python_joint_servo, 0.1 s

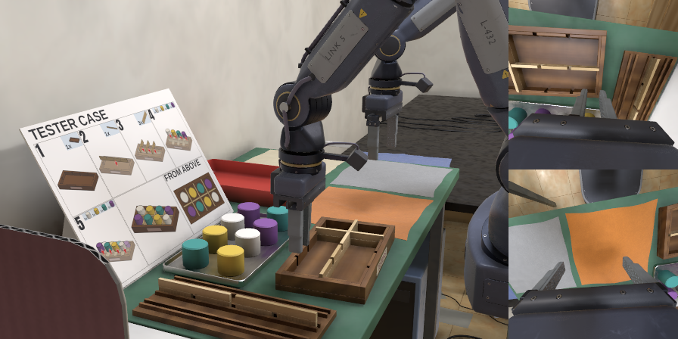R joints -10 24 1 111 -26 52 28, 412 -169 129, 0 0 -100, 0 100 0, 110. L joints -1 22 -12 117 -24 40 14, 394 281 82, 2 0 -100, -10 99 0, 22. Torso joints 495. Base. Camera -7 1102 472, 48 -83 -28, -87 -50 -2
right.servo_j([-0.175, 0.412, 0.015, 1.942, -0.449, 0.907, 0.490])
right.gripper.move(0.110)
left.servo_j([-0.011, 0.377, -0.205, 2.037, -0.426, 0.693, 0.247])
left.gripper.move(0.022)
torso.move(0.495)
base.move(0.000, 0.000, 0.000)

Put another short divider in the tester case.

right.servo_j([-0.176, 0.413, 0.015, 1.942, -0.450, 0.907, 0.491])
left.servo_j([0.102, 0.359, -0.206, 1.992, -0.393, 0.719, 0.088])
